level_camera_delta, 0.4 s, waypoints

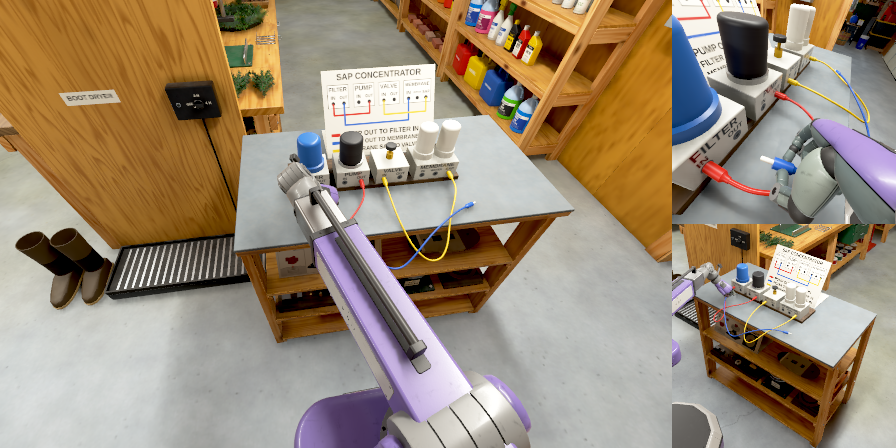R -49 678 664, -27 89 36, 95 20 23, 0, tips 17 35 105, 19 58 103, 7 32 69, -8 29 64, -17 31 56. Base. Camera 1583, 0 76 65, 100 0 0

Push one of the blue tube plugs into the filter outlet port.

R496516508499501501501t501508494i501492496m500500500r500500499l501500501 B500500500
